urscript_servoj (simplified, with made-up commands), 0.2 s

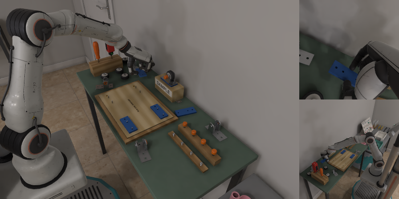R joints -32 21 97 -53 49 59, 658 277 42, 0 -1 -100, 97 -24 0, 18, tips 24 40 155, 24 95 156, 9 63 90, -15 61 79, -31 59 72. Torso joints 356. Base. Camera 185 -621 665, 39 68 -62, 85 -52 -3
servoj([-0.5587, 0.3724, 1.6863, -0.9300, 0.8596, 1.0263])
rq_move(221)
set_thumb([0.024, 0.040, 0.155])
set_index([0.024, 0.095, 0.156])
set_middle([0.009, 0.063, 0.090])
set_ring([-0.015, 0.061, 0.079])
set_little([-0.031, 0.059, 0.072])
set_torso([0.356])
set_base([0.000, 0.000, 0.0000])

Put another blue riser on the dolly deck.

servoj([-0.4850, 0.2346, 1.8264, -0.8078, 0.7408, 0.8743])
rq_move(250)
set_thumb([0.025, 0.053, 0.150])
set_index([0.026, 0.084, 0.152])
set_ring([-0.014, 0.060, 0.080])
set_base([0.000, 0.000, 0.0001])
